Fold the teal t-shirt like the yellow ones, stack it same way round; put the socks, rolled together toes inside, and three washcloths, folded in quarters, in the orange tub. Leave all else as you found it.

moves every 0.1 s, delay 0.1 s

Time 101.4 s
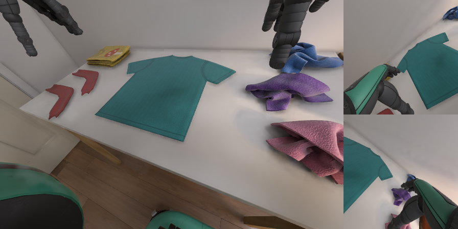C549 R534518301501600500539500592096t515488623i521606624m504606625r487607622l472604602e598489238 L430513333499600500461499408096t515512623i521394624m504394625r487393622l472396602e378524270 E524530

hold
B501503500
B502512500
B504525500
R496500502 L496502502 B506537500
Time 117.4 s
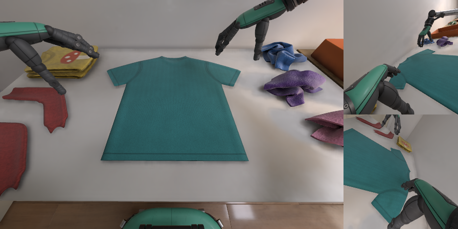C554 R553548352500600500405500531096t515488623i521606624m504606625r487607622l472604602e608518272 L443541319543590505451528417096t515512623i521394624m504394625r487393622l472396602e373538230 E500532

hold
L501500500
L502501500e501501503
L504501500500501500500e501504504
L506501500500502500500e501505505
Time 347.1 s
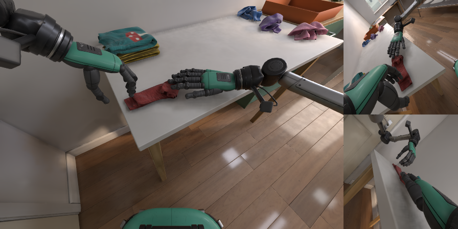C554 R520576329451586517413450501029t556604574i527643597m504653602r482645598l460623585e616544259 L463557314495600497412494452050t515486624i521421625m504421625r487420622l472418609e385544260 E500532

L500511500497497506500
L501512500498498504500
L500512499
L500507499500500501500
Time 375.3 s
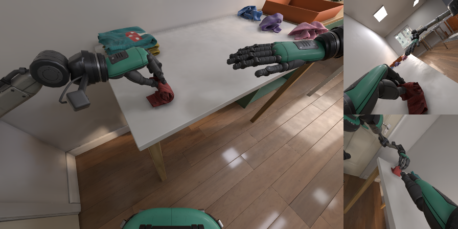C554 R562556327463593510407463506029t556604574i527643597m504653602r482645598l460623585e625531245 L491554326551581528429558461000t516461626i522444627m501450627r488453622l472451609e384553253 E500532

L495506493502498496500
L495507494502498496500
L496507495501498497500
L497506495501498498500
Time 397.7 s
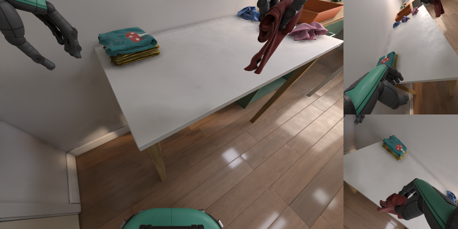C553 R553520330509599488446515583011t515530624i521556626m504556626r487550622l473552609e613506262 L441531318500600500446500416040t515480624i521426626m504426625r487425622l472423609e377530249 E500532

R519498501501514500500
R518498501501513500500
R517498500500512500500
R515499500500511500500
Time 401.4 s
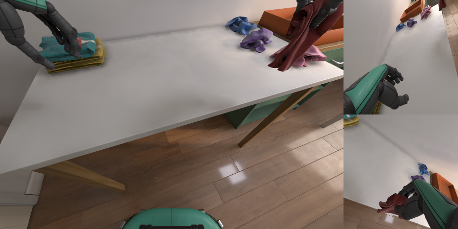C554 R570519331502599486482514597011t515530624i521556626m504556626r487550622l473552609e618508255 L441531318500600500446500416040t515480624i521426626m504426625r487425622l472423609e377530249 E500532

B523428522
B524428522
B524428522
B523429522
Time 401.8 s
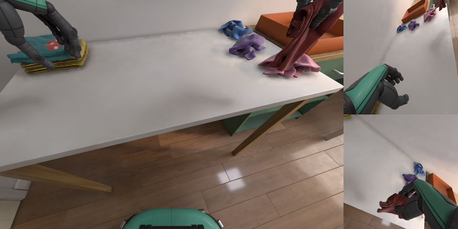C553 R570519331502599486483514597011t515530624i521556626m504556626r487550622l473552609e618508255 L441531318500600500446500416040t515480624i521426626m504426625r487425622l472423609e377530250 E500532

B522430521
B522432521
B522433520
B522434520
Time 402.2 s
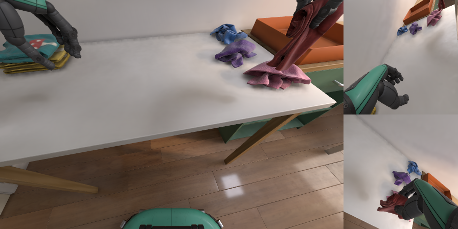C553 R570519331502599486483514597011t515530624i521556626m504556626r487550622l473552609e618508255 L441531318500600500446500416040t515480624i521426626m504426625r487425622l472423609e377530250 E500532

B521436519
B520439519
B518442518
B518445517
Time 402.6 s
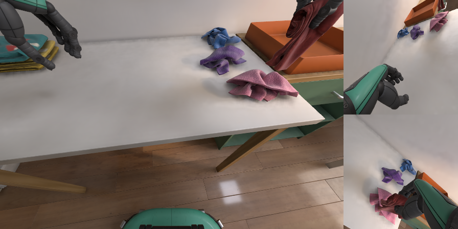C554 R570519331502599486483514597011t515530624i521556626m504556626r487550622l473552609e621508256 L441531318500600500446500416040t515480624i521426626m504426625r487425622l472423609e380530249 E500532

B517448516
B516451515
B514454514
B513458513
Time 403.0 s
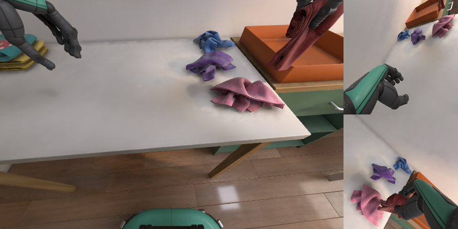C554 R570519331502599486483514597011t515530624i521556626m504556626r487550622l473552609e618508255 L441531318500600500446500416040t515480624i521426626m504426625r487425622l472423609e377530249 E500532

B512462511
B511466510
B509470509
B508474508
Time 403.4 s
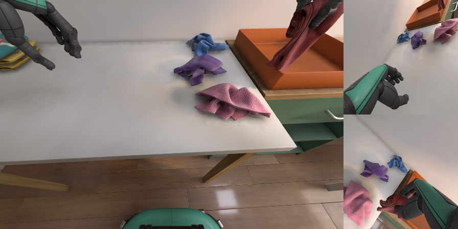C554 R570519331502599486483514597011t515530624i521556626m504556626r487550622l473552609e618508255 L441531318500600500446500416040t515480624i521426626m504426625r487425622l472423609e377530249 E500532

B507479506
B505484505
B503489504
B502493502
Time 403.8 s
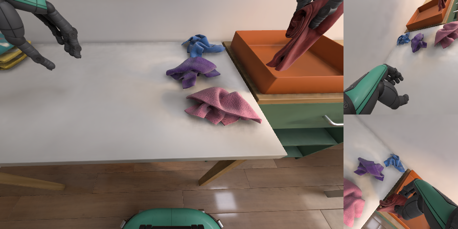C554 R570519331502599486483514597011t515530624i521556626m504556626r487550622l473552609e618508255 L441531318500600500446500416040t515480624i521426626m504426625r487425622l472423609e377530249 E500532

hold
hold
hold
hold
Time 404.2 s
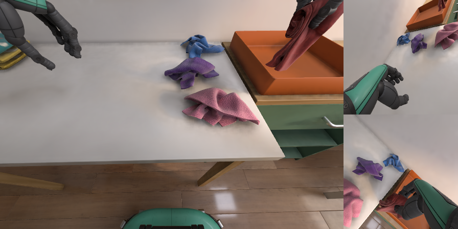C554 R570519331502599486483514597011t515530624i521556626m504556626r487550622l473552609e618508255 L441531318500600500446500416040t515480624i521426626m504426625r487425622l472423609e377530249 E500532

hold
hold
hold
hold
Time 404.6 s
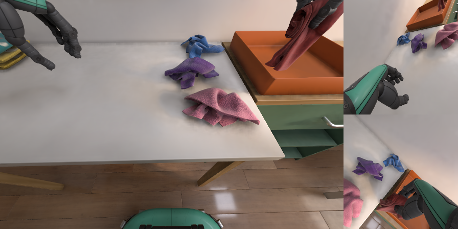C554 R570519331502599486483514597011t515530624i521556626m504556626r487550622l473552609e618508255 L441531318500600500446500416040t515480624i521426626m504426625r487425622l472423609e377530249 E500532

hold
R504500502501501500500
R508500505503501500500
R511500508504501501500
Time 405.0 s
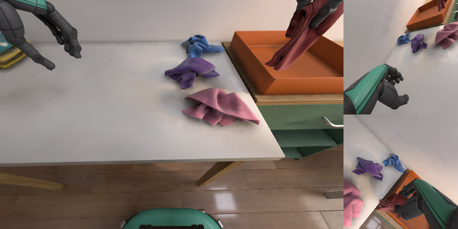C554 R570519331502599487483514598011t515530624i521556626m504556626r487550622l473552609e619508255 L441531318500600500446500416040t515480624i521426626m504426625r487425622l472423609e377530249 E500532

R511500509504501501500
R512500510505502500500
R514500511506503500500
R514501512507502501500
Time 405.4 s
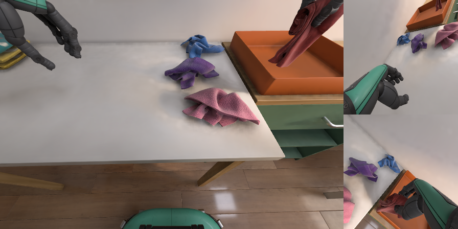C554 R575519335501600493485507599011t515530624i521556626m504556626r487550622l473552609e620510253 L441531318500600500446500416040t515480624i521426626m504426625r487425622l472423609e377530249 E500532

R515502512507502501500
R515503513507503501500
R513503514507503501500
R512504515507503501500
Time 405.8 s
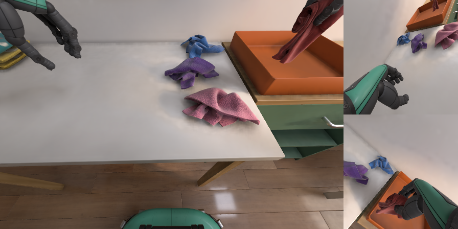C554 R581520341500600503489497599011t515530624i521556626m504556626r487550622l473552609e621512251 L441531318500600500446500416040t515480624i521426626m504426625r487425622l472423609e377530249 E500532

R512504515508503500500
R510505515508503500500
R508506516509503501500
R507508518509503501500
